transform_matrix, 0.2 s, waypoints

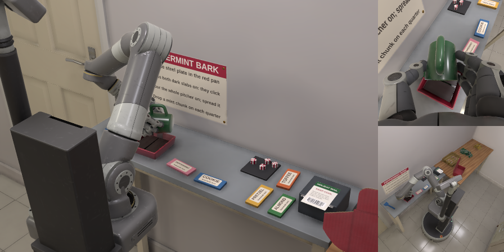R 496 165 119, 32 -63 -71, -92 -37 -9, 66, tips 0 -44 176, 30 40 178, 0 46 178, -30 41 178. Camera -762 -854 1049, 71 49 -51, 55 -84 -5
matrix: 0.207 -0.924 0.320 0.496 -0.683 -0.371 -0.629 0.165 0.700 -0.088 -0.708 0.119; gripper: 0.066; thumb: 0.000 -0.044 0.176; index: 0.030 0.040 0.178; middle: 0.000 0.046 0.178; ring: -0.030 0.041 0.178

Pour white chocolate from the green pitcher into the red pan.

matrix: 0.187 -0.922 0.339 0.494 -0.622 -0.378 -0.685 0.171 0.760 -0.083 -0.644 0.121; gripper: 0.051; thumb: 0.000 -0.019 0.170; index: 0.030 0.029 0.176; middle: 0.000 0.028 0.175; ring: -0.030 0.028 0.176
